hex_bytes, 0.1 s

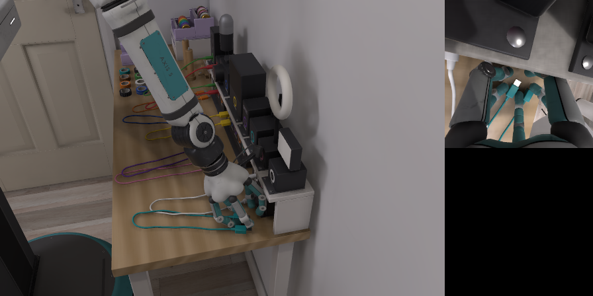R 41 659 622, 44 90 -6, -39 13 -91, 43, tips 0 -30 146, 28 -9 146, 18 24 146, -16 23 146, -27 -9 146. Base. Camera 682, -1 60 80, 100 2 0

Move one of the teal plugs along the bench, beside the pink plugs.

7F1805804800800800CA180081E8007E48078007F17E48008157E880481E80B802800800800
